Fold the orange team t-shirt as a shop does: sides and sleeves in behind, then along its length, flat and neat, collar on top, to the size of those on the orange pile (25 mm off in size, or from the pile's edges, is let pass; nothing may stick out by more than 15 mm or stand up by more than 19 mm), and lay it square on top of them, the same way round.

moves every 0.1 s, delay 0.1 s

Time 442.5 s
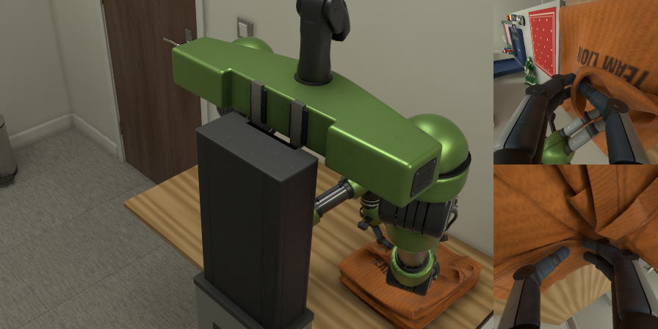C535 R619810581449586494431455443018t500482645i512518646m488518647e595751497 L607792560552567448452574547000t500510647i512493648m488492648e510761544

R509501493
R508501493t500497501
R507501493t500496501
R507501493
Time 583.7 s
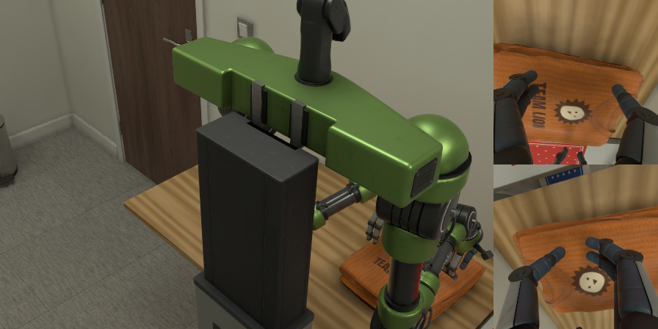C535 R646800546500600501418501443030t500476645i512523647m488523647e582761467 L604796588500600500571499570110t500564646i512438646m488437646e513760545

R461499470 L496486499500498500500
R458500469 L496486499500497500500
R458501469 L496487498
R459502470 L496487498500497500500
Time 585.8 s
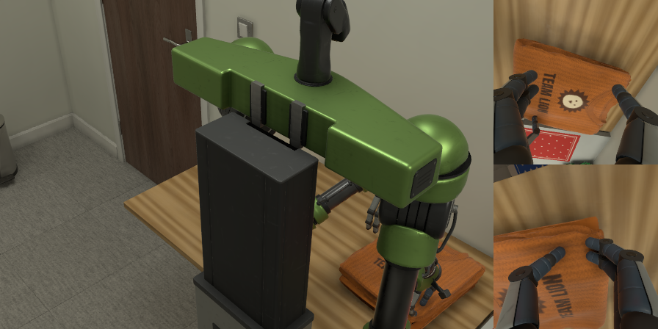C535 R615810524500600500418500443029t500476645i512522646m488522647e565757435 L601784586500600500564500577110t500564646i512438646m488437646e514760545

R499479499
R499474500i500502501
R499479499i500501500m500499500
R499487500i500499500m500499500 L499499499
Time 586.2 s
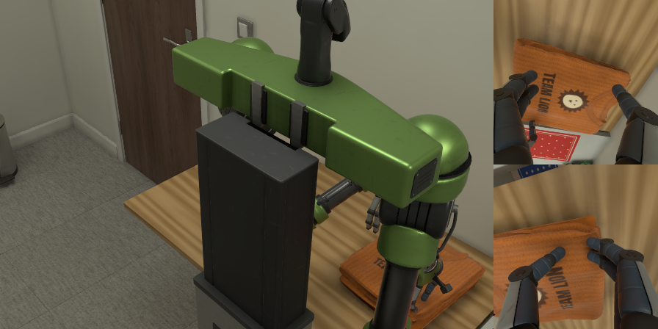C535 R615804524500600501418500443031t500476645i512524647m488524647e565757435 L601784586500600500564500577110t500564646i512438646m488437646e514760545

hold
hold
hold
R502495502t500497500i500502500m500502500
R504490505t500489500i500511500m500511500
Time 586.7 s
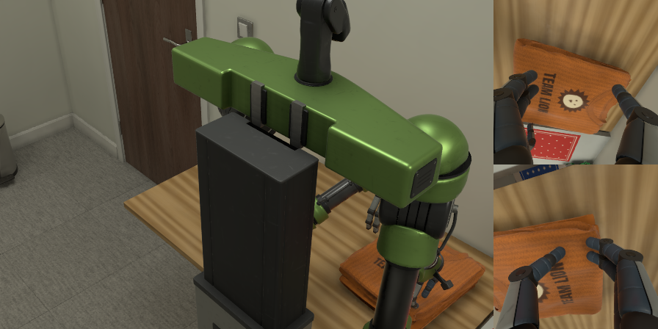C535 R615802524500600500418500443030t500476645i512523647m488523647e565758435 L601783586500600500564500577110t500564646i512438646m488437646e514760545

R508484509t500481500i500519500m500519500
R510481513t500476500i500525500m500524500
R512477515t500474500i500527500m500527500
R513475516t500476500i500527499m500527500
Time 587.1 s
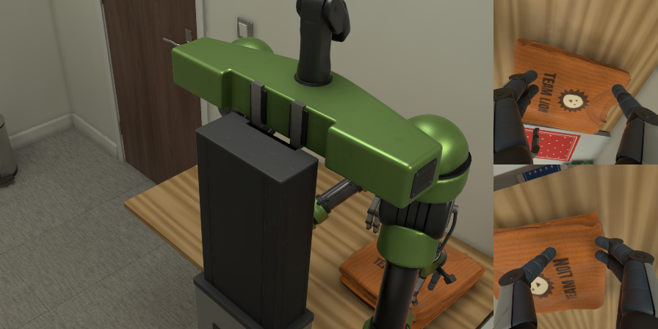C535 R617799526500600501418500443057t500462646i512536647m488536647e567759439 L601783586500600500564500577110t500564646i512438646m488437646e514760545

R514474516t500478500i500521500m500521500
R514474517i500514499m500514499
R513475516t500491499i500508499m500508499
R512477515
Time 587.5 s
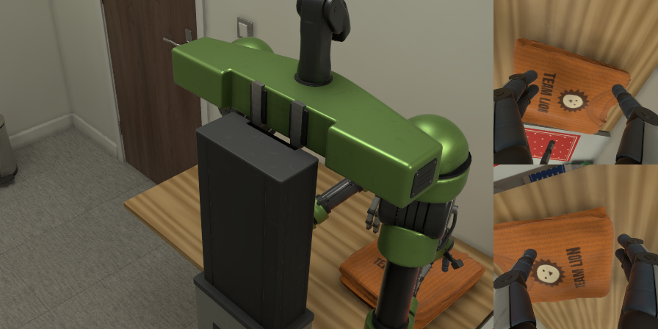C535 R622790531500600500418500443123t500429646i512570647m488569647e570760448 L601783586500600500564500577110t500564646i512438646m488437646e514760545

R510479513
R509483510
R506488507
hold
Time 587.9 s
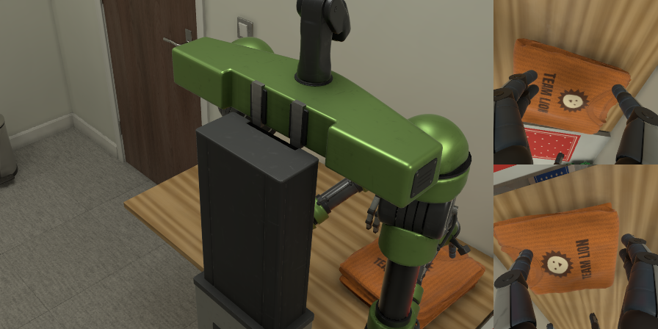C535 R626784536500600500418500443126t500426645i512573647m488573646e574761455 L601783586500600500564500577110t500564646i512438646m488437646e514760545

hold
hold
hold
R503498503 L495499496t500508500i500491500m500492500
R507497507 L491498492t500510500i500490500m500490500
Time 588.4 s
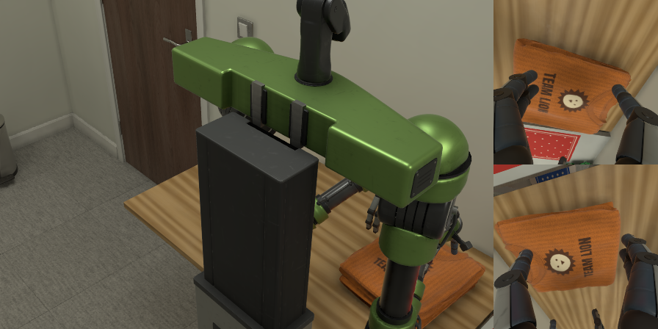C535 R627782537500600500418500443126t500426645i512573647m488573646e575761457 L601783586500600500564500577110t500564646i512438646m488437646e514760545

R512496512 L486498487i500492500
R515496514 L483498484
R517495516 L481498483
R517495516 L481497483
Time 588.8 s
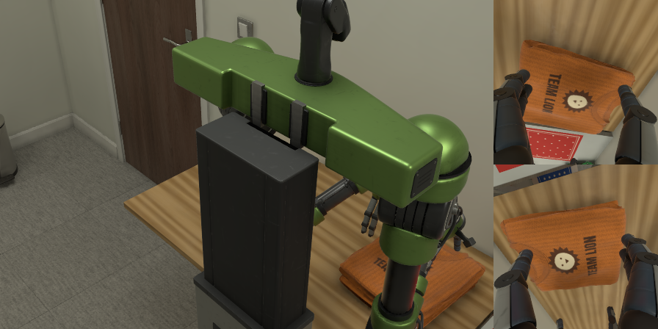C535 R630781540500600500418500443126t500426645i512573647m488573646e577761461 L597783583500600500564500577126t500574646i512427646m488427646e511761543

R516495515 L483497484
R513496513 L485498486
R509496508 L490498491
R504498504 L494499495
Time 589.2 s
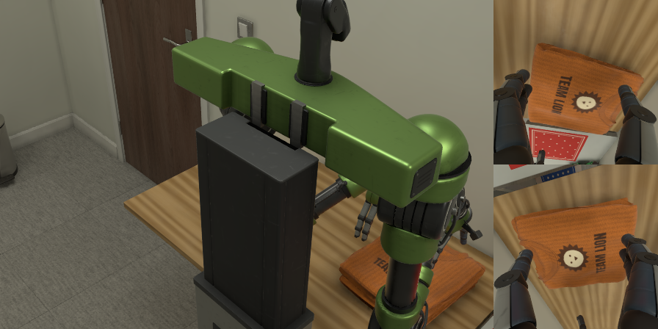C535 R635780545500600500418500443126t500426645i512573647m488573646e581761468 L592782578500600500564500577126t500574646i512427646m488427646e505761541

hold
hold
hold
R501500499500503501500t500505500i500496500m500495500
R502500498499506503500t500512500i500488500m500487500
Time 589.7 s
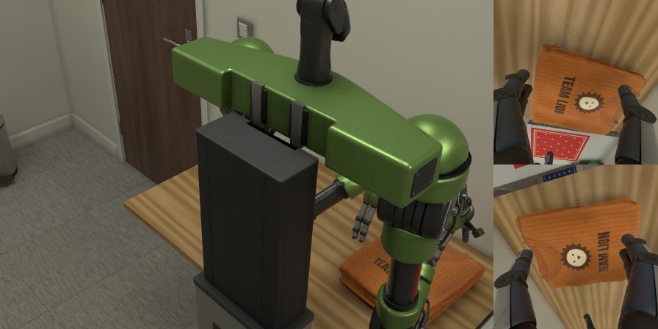C535 R637780546500600500418500443126t500426645i512573647m488573646e582760469 L590782577500600500564500577126t500574646i512427646m488427646e503761541

R504501498499508504500t500512500i500488500m500488500
R505501498499510505500t500511500i500489500m500489500
R506502497499511506500t500511500i500489500m500488500
R506502497498512506500t500512500i500489500m500488500
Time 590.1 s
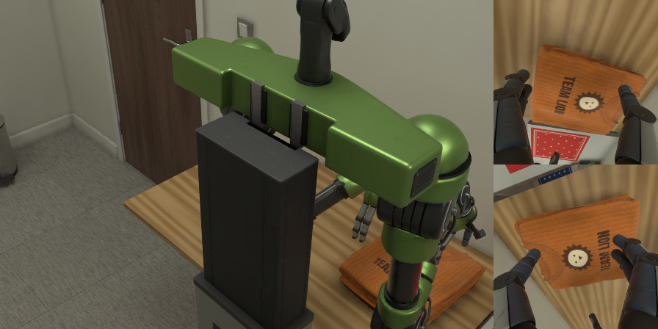C535 R638780546496600500414496450103t500439646i512560647m488559647e583760471 L591782577500600500564500577126t500574646i512427646m488427646e504761541

R506503496498513507500t500511500i500489500m500488500
R507503497498514507500t500511500i500489500m500488500
R507503497498515508500t500512500i500488500m500488500
R508504497498515508500t500512500i500488500m500489500
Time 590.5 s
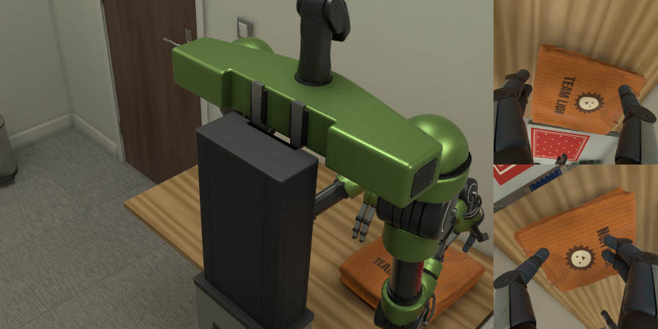C535 R640781545488599499408489462075t500453646i512546647m488544647e586759474 L591782577500600500564500577126t500574646i512427646m488427646e504761541

R508504497498516509500t500501500i500499500m500499500
R508504497498517509500t500506499i500495499m500495499
R508505497497518509500t500501500i500499500m500499500
R509505497497518509500t500507499i500495499m500495499
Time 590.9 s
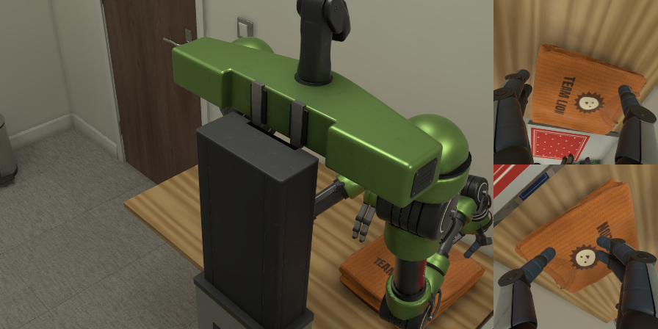C535 R642783544480598500405480477059t500461646i512538647m488537647e590758477 L591782577500600500564500577126t500574646i512427646m488427646e504761541

R509506497497518510500t500502500i500497500m500498500
R509506497498519510500t500504500i500497500m500497500
R508507497499519510500t500500501m500500501
R509507498500519510500t500499500
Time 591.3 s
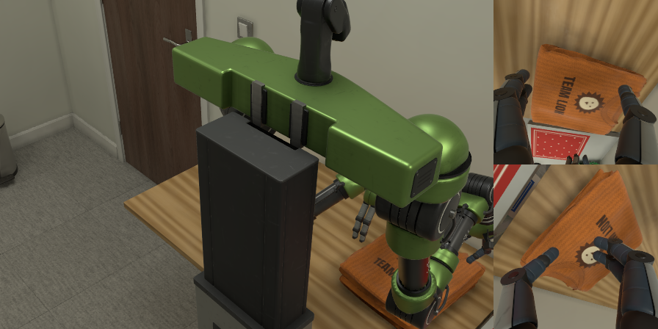C535 R645785544468595503405468500049t500467645i512534646m488533646e594757480 L591782577500600500564500577126t500574646i512427646m488427646e504761541

R509508498502518511500
R509508498503517511500
R509509498505517511500
R509509498505517511500
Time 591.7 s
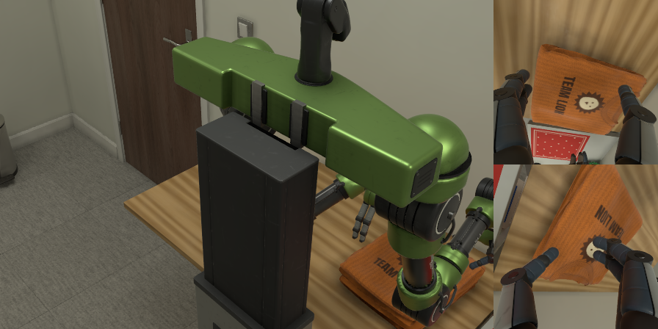C535 R648787543458590512412457518050t500466645i512533646m488533647e598756481 L591782577500600500564500577126t500574646i512427646m488427646e503761541

R508510497506517511500
R508510498506517511500
R508510498506517511500
R508510499505516510500
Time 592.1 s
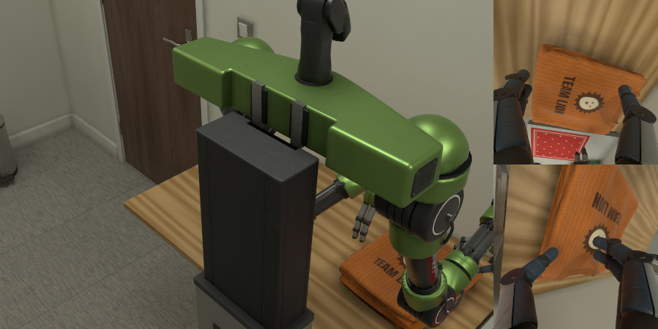C535 R651790543451583526423445531050t500466645i512533646m488533647e601755480 L591782577500600500564500577126t500574646i512427646m488427646e503761541

R507510499505516510500
R506511499505515510500
R505511499505515510500
R505511500505514509500
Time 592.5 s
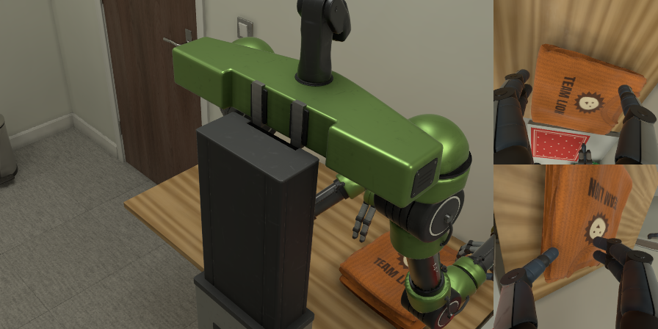C535 R653794543447575540436434540050t500466645i512533646m488533647e602755478 L591782577500600500564500577126t500574646i512427646m488427646e503761541

R504511500504513508500
R503510500504513508500
R502510500504511507500
R501510501505510507500
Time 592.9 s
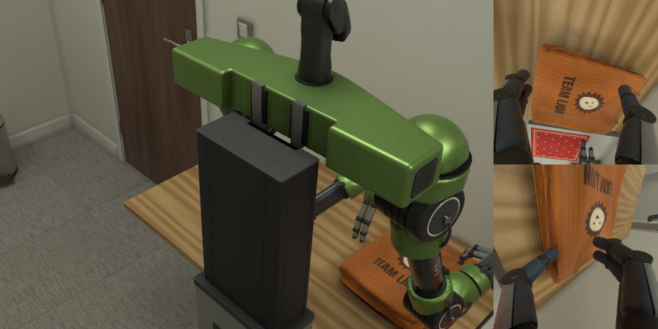C535 R655797544447568551450426545050t500466645i512533646m488533647e603755476 L591782577500600500564500577126t500574646i512427646m488427646e503761541

R499510502505508506500
R497510503505507505500
R497510504504506504500
R497509504504505503500
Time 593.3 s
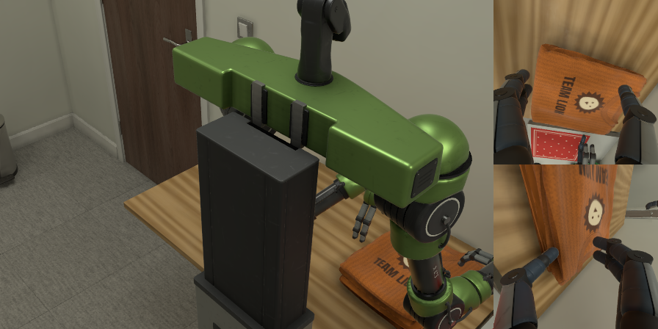C535 R655801544448561560460421546050t500466645i512533646m488533647e603756475 L591782577500600500564500577126t500574646i512427646m488427646e503761541

R498506503
hold
hold
hold
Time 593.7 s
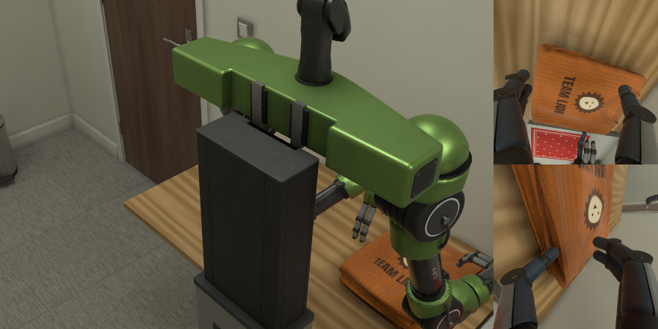C535 R655803546449557564464418545050t500466645i512533646m488533647e602756474 L591782577500600500564500577126t500574646i512427646m488427646e503761541

R498502501
R498505502
R497507502
R497507502
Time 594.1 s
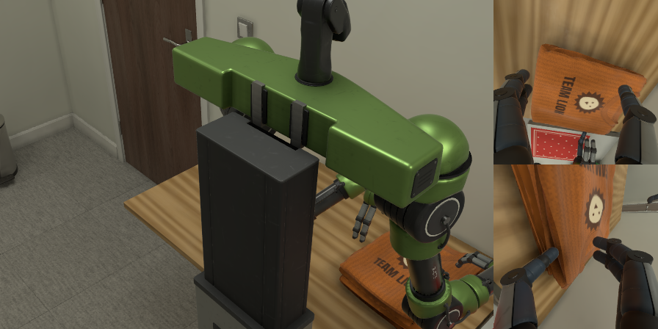C535 R654804546449557564464418545050t500466645i512533646m488533647e602756474 L591782577500600500564500577126t500574646i512427646m488427646e504761541

R496505503
R496502504
R495500505
R494499507
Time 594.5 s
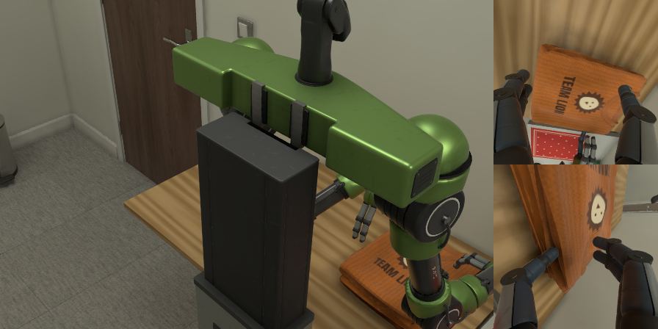C535 R654806547449557564464418545050t500466645i512533646m488533647e602756474 L591782577500600500564500577126t500574646i512427646m488427646e504761541

R493499508
R492499508
R492499508
R492499507
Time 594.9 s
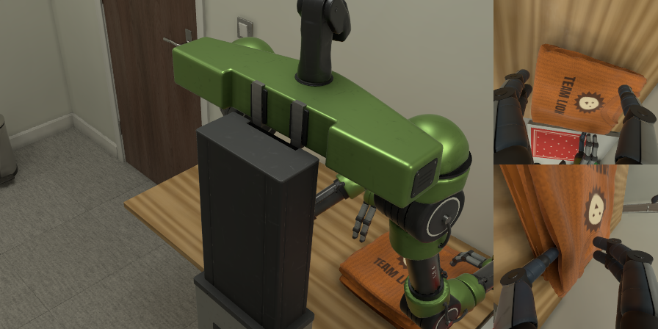C535 R652806550449557564464418545050t500466645i512533646m488533647e601756475 L591782577500600500564500577126t500574646i512427646m488427646e504761541

R493499507
R494499506
hold
hold
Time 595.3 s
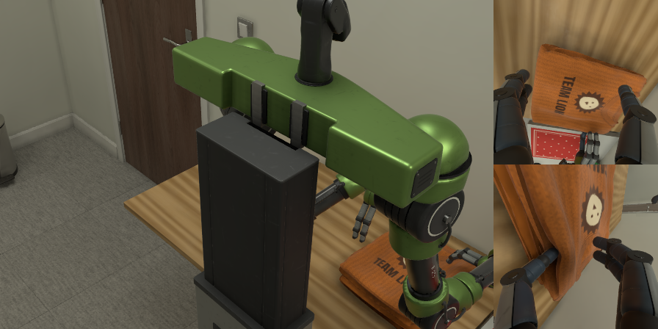C535 R650806552449557564464418545050t500466645i512533646m488533647e600756475 L591782577500600500564500577126t500574646i512427646m488427646e504761541

hold
Rt500501501
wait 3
R499497500
R499494499
R499492499t500500499
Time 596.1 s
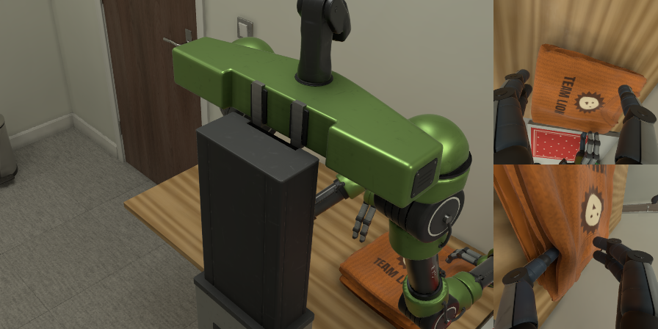C535 R650806552449557564464418545049t500466646i512533646m488533647e600756476 L591782577500600500564500577126t500574646i512427646m488427646e504761541

R500492499
R501494497
R503496495t500499500
R505498492
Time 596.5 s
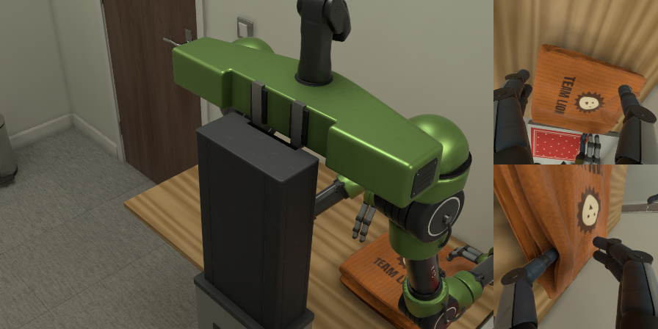C535 R650804552449557564464418545049t500466645i512533646m488533647e600756475 L591782577500600500564500577126t500574646i512427646m488427646e503761541

R507498491
R508499489
R509499489
R509499488
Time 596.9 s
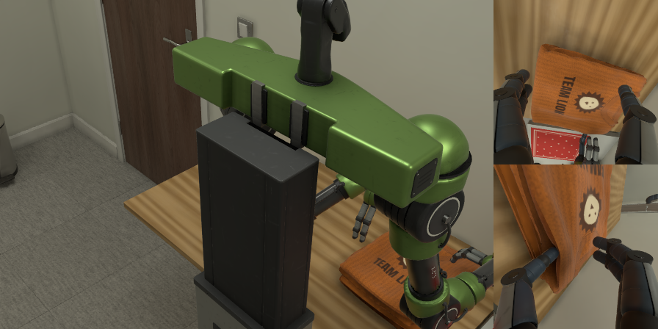C535 R652803549449557564464418545050t500466645i512533646m488533647e601756475 L591782577500600500564500577126t500574646i512427646m488427646e503761541

R508498489
R507498490
R506498492
R504499494
